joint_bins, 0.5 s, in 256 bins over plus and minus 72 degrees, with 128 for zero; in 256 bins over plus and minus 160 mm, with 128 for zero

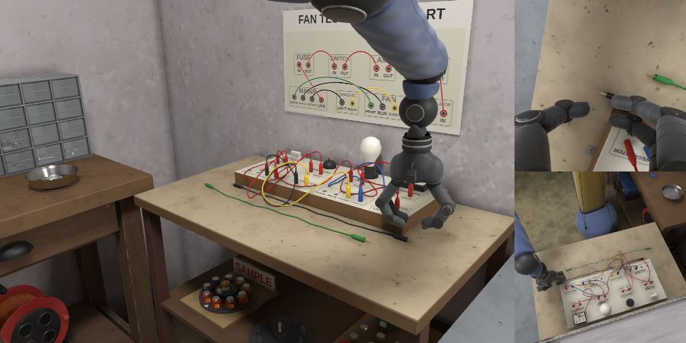R joints 71 50 -92 59 -69 -4 1, 846 -617 41, 1 -3 -100, -14 99 -3, 30, tips 0 -27 159, 15 26 160, -15 25 159. Torso joints 919. Base. Camera -93 -909 496, 75 58 -32, 60 -80 -4

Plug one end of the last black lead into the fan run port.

124 127 128 126 132 128 124 50 128 128 128 128 128 128 128 128 128 128 128 128 128
